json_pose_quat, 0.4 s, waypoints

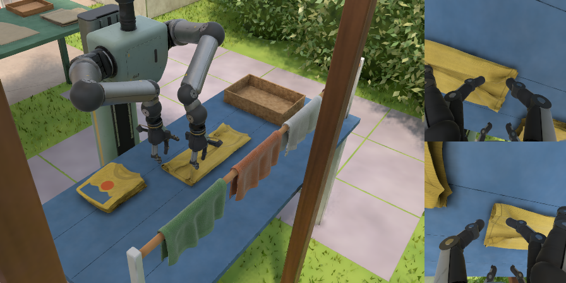R 356 -149 858, 10 9 -99, -29 96 5, 38, tips 0 -29 145, 23 102 129, 0 27 146, -23 103 129. L 508 -92 873, 1 8 -100, 22 -97 -8, 38, tips 0 29 144, 23 -103 129, 0 -26 147, -23 -102 129. Base. Camera 1269 -1041 1908, -47 64 -61, 79 61 3
{"right": {"position": [0.356, -0.149, 0.858], "rotation": [0.055, -0.144, 0.987, 0.036], "gripper": 0.038, "thumb": [0.000, -0.029, 0.145], "index": [0.023, 0.102, 0.129], "middle": [0.000, 0.027, 0.146], "ring": [-0.023, 0.103, 0.129]}, "left": {"position": [0.508, -0.092, 0.873], "rotation": [0.039, -0.993, -0.111, -0.011], "gripper": 0.038, "thumb": [0.000, 0.029, 0.144], "index": [0.023, -0.103, 0.129], "middle": [0.000, -0.026, 0.147], "ring": [-0.023, -0.102, 0.129]}, "base": [0.000, 0.000, 0.000]}

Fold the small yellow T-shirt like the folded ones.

{"right": {"position": [0.357, -0.132, 0.842], "rotation": [0.061, -0.003, 0.997, 0.042], "thumb": [0.000, -0.028, 0.145], "index": [0.023, 0.103, 0.129], "ring": [-0.023, 0.102, 0.129]}, "left": {"position": [0.505, -0.132, 0.838], "rotation": [0.044, -0.999, -0.004, -0.014], "middle": [0.000, -0.027, 0.147], "ring": [-0.023, -0.102, 0.130]}}
